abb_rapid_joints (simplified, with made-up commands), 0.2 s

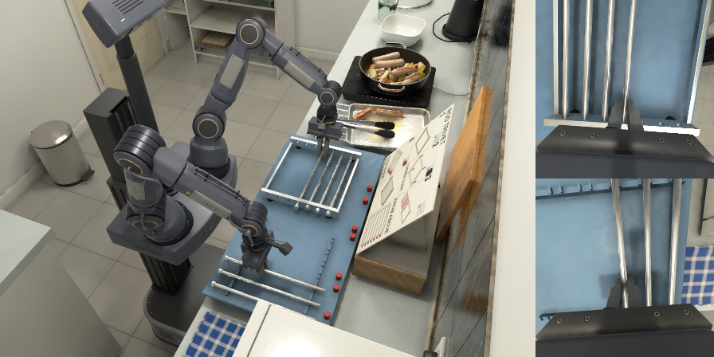R joints -23 21 -23 110 -16 48 11, 433 -221 87, 7 0 -100, 0 -100 0, 9. L joints 22 22 14 98 -15 60 -93, 450 283 97, 0 -21 -98, -100 1 0, 9. Torso joints 541. Base. Camera 744 -814 1164, -29 62 -73, 92 38 -5
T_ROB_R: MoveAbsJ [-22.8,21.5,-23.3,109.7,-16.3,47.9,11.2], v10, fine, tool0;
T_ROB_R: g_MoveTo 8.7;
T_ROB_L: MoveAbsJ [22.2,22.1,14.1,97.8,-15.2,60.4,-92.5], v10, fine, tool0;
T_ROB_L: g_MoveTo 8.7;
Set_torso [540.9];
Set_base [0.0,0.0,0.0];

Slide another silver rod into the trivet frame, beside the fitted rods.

T_ROB_R: MoveAbsJ [-23.3,18.5,-22.0,107.6,-16.2,53.1,7.4], v150, fine, tool0;
T_ROB_R: g_MoveTo 0.0;
T_ROB_L: MoveAbsJ [23.1,22.2,13.8,97.0,-15.0,60.9,-93.8], v50, fine, tool0;
T_ROB_L: g_MoveTo 21.7;
Set_base [0.1,-0.1,0.0];
